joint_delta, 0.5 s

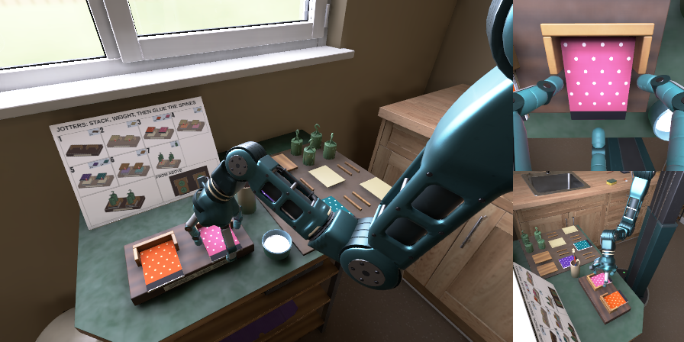R joints -48 6 112 20 -82 152, 306 306 57, 0 0 -100, -17 -98 0, 93, tips 0 -56 152, 52 30 153, -42 24 151. Torso joints 700. Base. Camera -103 266 551, 80 -10 -59, -14 -99 -2

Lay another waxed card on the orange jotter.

R501500499501501499501t500500500i496498500m494503501 T553 B500500500
